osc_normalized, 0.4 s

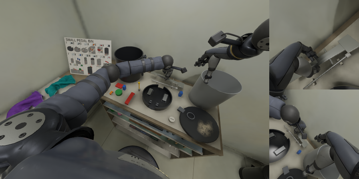R 536 -115 282, 0 0 -100, 96 30 0, 96, tips 15 -12 123, 21 106 124, 4 106 125, -13 107 122, -28 104 102. L 689 14 63, 0 0 -100, -98 19 0, 19, tips 15 -29 124, 24 -63 125, 7 -63 125, -10 -42 56, -22 -42 51. Base. Camera 120 31 546, 58 26 -77, 41 -91 0

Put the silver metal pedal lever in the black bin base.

[0.000, 0.000, 0.000, 0.000, 0.000, 0.000, -1.00, 0.000, 0.000, 0.000, 0.000, 0.000, 0.000, 0.000, 0.000, 0.000, 0.000, 0.000, 0.000, 0.000, 0.000, 0.000, -0.220, 0.033, 0.051, -0.008, 0.002, -0.442, 0.91, 0.000, 0.000, 0.000, 0.000, 0.000, 0.000, 0.000, 0.000, 0.000, 0.000, 0.000, 0.000, 0.000, 0.000, 0.000, 0.000, 0.000, 0.000]
